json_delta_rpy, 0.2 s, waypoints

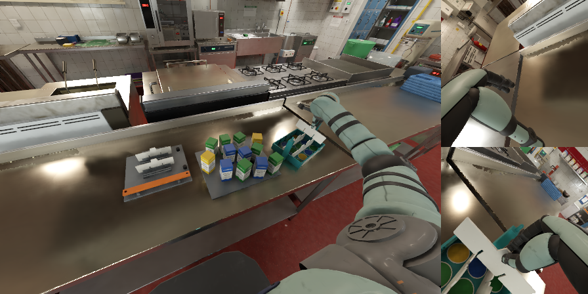R 478 -694 138, 10 -9 -99, 23 -97 12, 0, tips 13 33 104, 17 44 105, 4 44 105. L 420 502 336, 0 0 -100, -77 -64 0, 81, tips 13 10 103, 18 -89 104, 3 -90 105. Base. Head -22 41. Camera 108 -32 567, 65 -28 -71, -37 -93 3

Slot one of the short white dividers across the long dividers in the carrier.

{"right": {"position": {"x": 0.3, "y": 0.4, "z": -0.3}, "rotation": {"roll": -0.2, "pitch": 0.1, "yaw": 0.5}, "thumb": {"thumb_x": 1.5, "thumb_y": 12.0, "thumb_z": -4.8}, "index": {"index_x": 0.3, "index_y": -7.8, "index_z": -3.0}, "middle": {"middle_x": -0.3, "middle_y": -5.1, "middle_z": -3.0}}, "left": {"position": {"x": -0.1, "y": 0.1, "z": 0.0}}, "base": {"forward": 0.0, "left": -0.1, "turn_left": 0.0}, "head": {"pan": 0.2, "tilt": 0.0}}
